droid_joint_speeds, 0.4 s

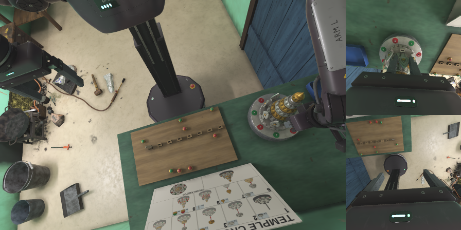R joints 158 45 -125 126 -80 45 160, 364 -199 456, 0 0 -100, 0 -100 0, 110. L joints 93 37 -131 48 -69 29 -74, 556 431 144, -14 -1 -99, 5 -100 0, 30. Torso joints 877. Base. Camera 640 101 778, -35 -10 -93, 23 95 -19

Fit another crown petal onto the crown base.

[-0.01, 0.01, 0.00, 0.02, 0.01, -0.01, 0.02, 0.00, -0.19, -0.03, 0.11, -0.16, 0.03, -0.08, -0.23, 1.00, 0.006, 0.000, 0.000, 0.000]
